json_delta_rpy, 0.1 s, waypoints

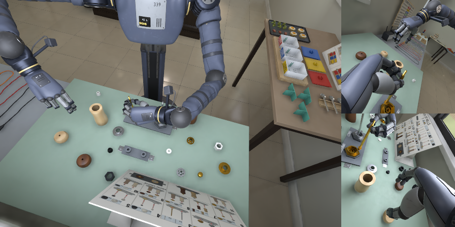R 472 -303 193, 0 0 -100, 64 77 0, 68, tips 15 5 124, 24 88 125, 7 88 125, -10 40 66, -22 39 59. L 446 -62 183, -79 -46 -41, -50 87 -1, 0, tips 16 -42 124, 22 -59 124, 5 -55 122, -10 -41 66, -21 -39 59. Base. Camera 847 41 711, -55 8 -83, 1 100 9

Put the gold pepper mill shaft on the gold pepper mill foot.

{"right": {"position": {"x": -0.9, "y": 1.6, "z": 0.8}, "index": {"index_x": 0.0, "index_y": 0.5, "index_z": -0.1}, "middle": {"middle_x": 0.0, "middle_y": 0.2, "middle_z": 0.0}, "ring": {"ring_x": 0.0, "ring_y": 0.1, "ring_z": -0.1}, "little": {"little_x": 0.6, "little_y": -0.2, "little_z": -0.8}}, "left": {"position": {"x": -12.5, "y": 8.0, "z": 0.3}, "rotation": {"roll": 0.3, "pitch": 0.8, "yaw": 0.5}, "thumb": {"thumb_x": -0.5, "thumb_y": -10.6, "thumb_z": -4.1}, "index": {"index_x": -0.2, "index_y": 3.9, "index_z": -1.6}, "middle": {"middle_x": 0.2, "middle_y": 6.0, "middle_z": -3.1}, "ring": {"ring_x": -0.1, "ring_y": -0.3, "ring_z": -1.3}, "little": {"little_x": 0.3, "little_y": 0.1, "little_z": 0.0}}}
